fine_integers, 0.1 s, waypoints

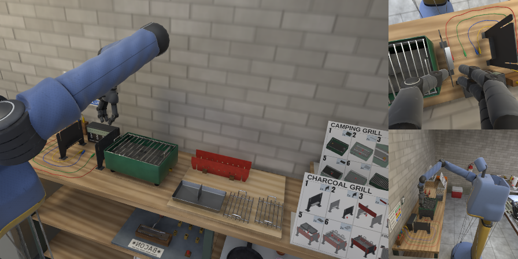R 745 94 244, -18 10 -98, 17 98 7, 21, tips 0 -22 176, 15 21 178, -15 21 178. Base. Camera -262 -894 932, 80 37 -48, 44 -90 5
74500,9406,24366,-2443,-29436,-1241,2079,0,-2229,17647,1517,2103,17830,-1517,2097,17828,0,0,0

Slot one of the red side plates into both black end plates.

75574,6256,24173,-3485,-29703,-1259,2033,0,-2115,17637,1517,2142,17827,-1517,2178,17828,6,5,-9
